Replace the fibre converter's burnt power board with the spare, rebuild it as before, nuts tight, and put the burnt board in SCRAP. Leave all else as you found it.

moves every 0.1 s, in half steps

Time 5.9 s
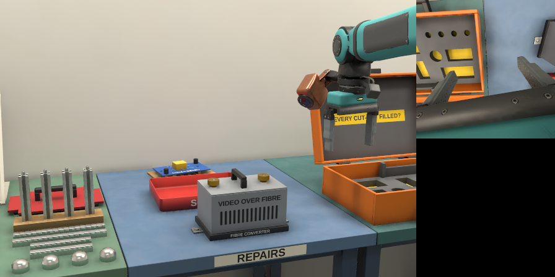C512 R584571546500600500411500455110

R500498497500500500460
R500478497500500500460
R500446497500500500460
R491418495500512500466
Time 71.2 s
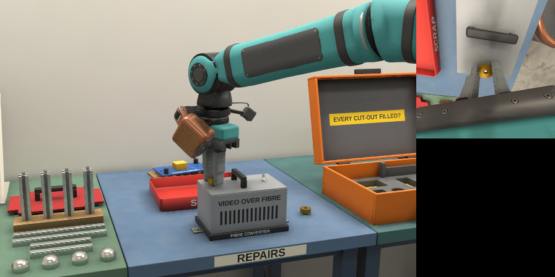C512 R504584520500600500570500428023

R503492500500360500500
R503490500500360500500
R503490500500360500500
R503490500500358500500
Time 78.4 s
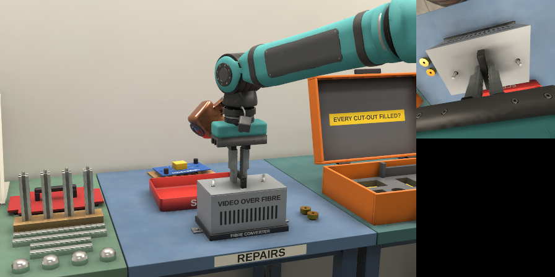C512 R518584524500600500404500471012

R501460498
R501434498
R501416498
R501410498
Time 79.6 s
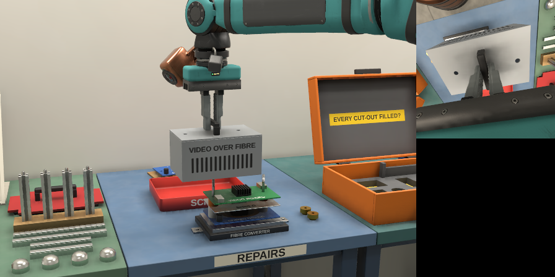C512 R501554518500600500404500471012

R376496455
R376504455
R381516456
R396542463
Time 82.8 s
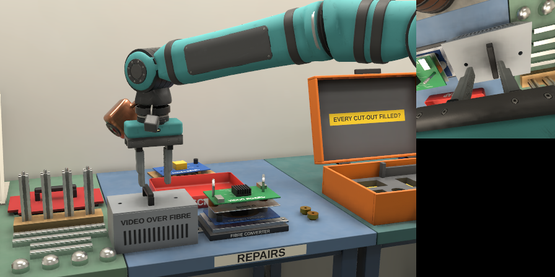C512 R476580510500600500404500471043

R627478541
R630486543
R632492544
R632498544
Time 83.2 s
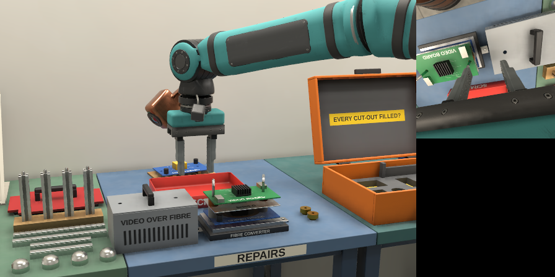C512 R495577516499600500404499471052

R629510542
R610540537
R584568528
R550574515
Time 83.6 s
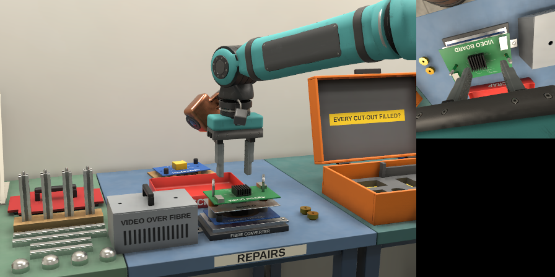C512 R517582523499600500404499471053

R523562506
R507536501
hold
hold
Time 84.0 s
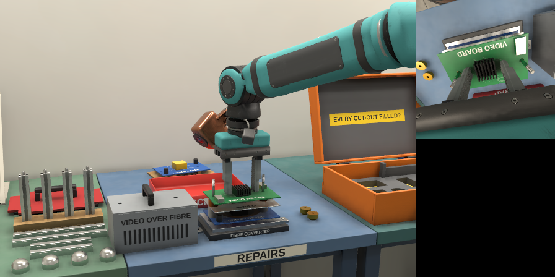C512 R520591524500600500404500471053

R501498498
R501498498500500500460
R501498498500500500460
R501498498500500500460
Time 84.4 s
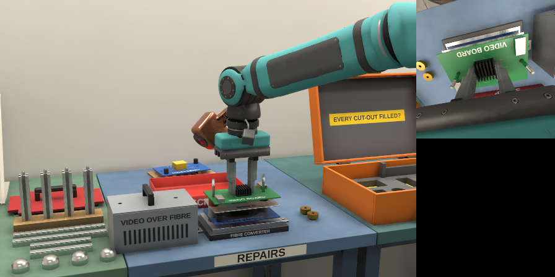C512 R520591524500600500404500471034

hold
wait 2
R501478498
R501458498
R501434498
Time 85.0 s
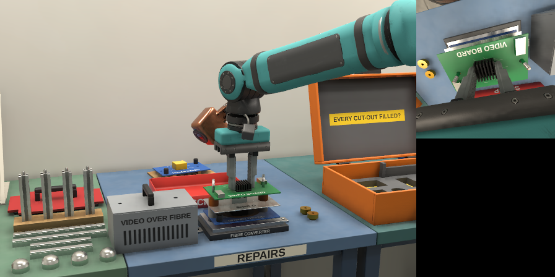C512 R520587524500600500404500471033

R506422502
R521422522
R541432544
R565462569
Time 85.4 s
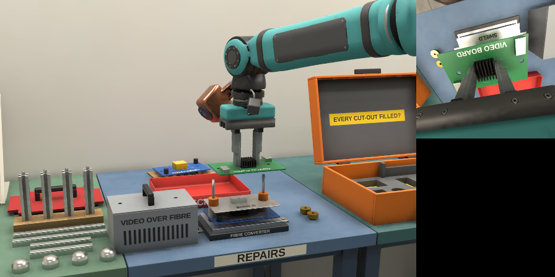C512 R524575529499600500404499471033

R576492584
R584516590
R584524593
R585528591
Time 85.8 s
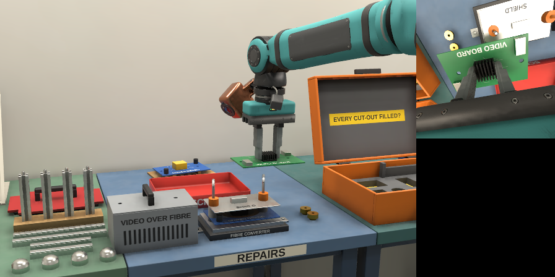C512 R537577544499600500404499471033

R582534592
R579546586
R573562578
R555584559
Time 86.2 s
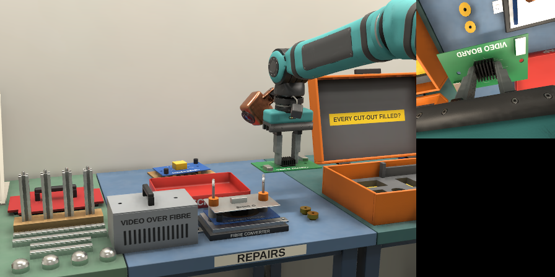C512 R550586559499600500404499471033

R536604538
R517610517
R506602505
R501576498
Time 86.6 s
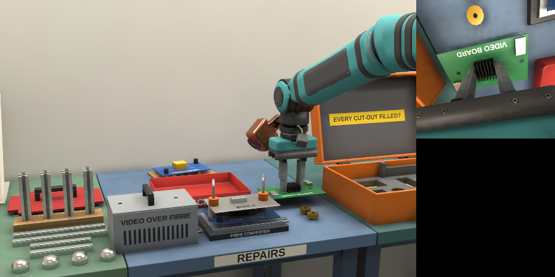C512 R554604563500600500404500471033

R500552497
R500526497
R501510498500500500519
hold
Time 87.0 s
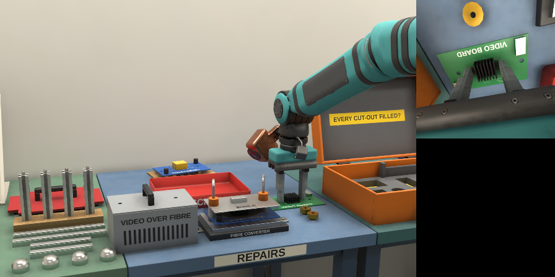C512 R554609563500600500404500471052

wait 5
R498498499
R497498497
hold
hold
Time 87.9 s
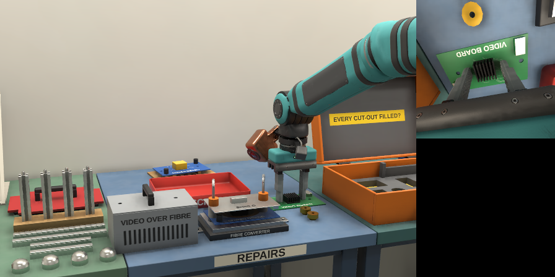C512 R553609563500600500404500471052

hold
R500480500
R495462496
R477442478
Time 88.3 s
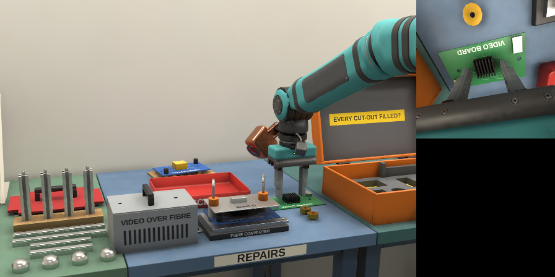C512 R553606563500600500404500471052

R453432456500500500488
R430432437
R418436427
R413442423
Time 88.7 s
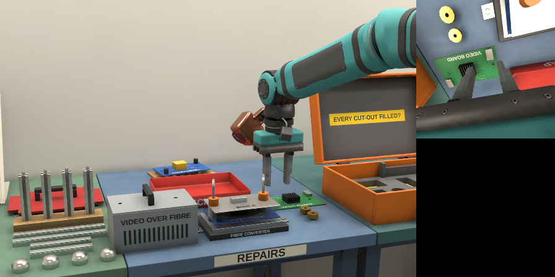C512 R541595552500600500404500471040

R412444422
R411444419
R411446419
R411446419
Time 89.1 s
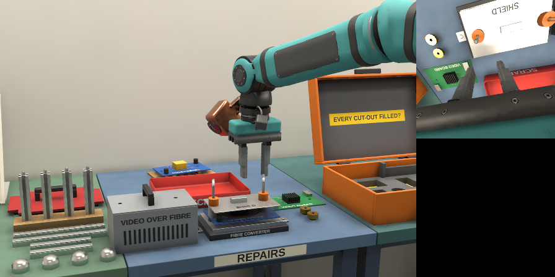C512 R526586539500600500404500471040

R412446422
R410448420
R412456422
R422490428
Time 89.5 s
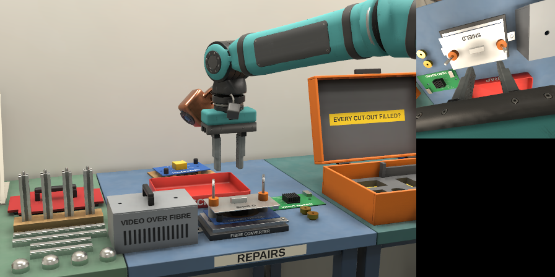C512 R511578526500600500404500471040

R438528443
R461570465
R483592483
R495586493
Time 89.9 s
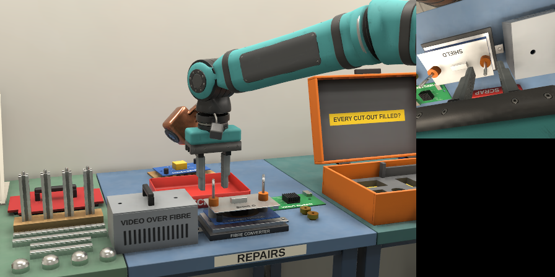C512 R504589520500600500404500471040

R500564497
R501534498
hold
R503502500
